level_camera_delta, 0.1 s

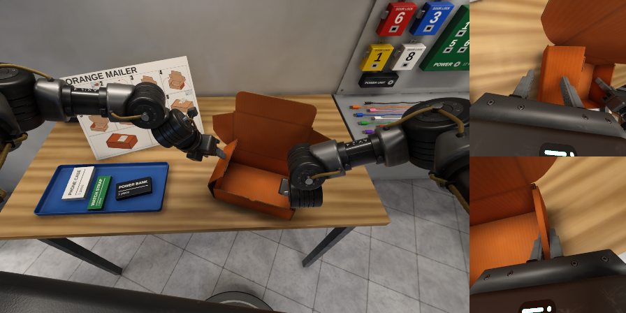R 201 656 366, 17 84 51, 95 -1 -30, 9. L -66 569 443, 40 87 30, 89 -29 -35, 52. Base. Head 7 53. Camera 696, 0 79 61, 100 0 0

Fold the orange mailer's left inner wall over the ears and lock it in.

R500502501501500499491 L513505496509497505499 B500500500
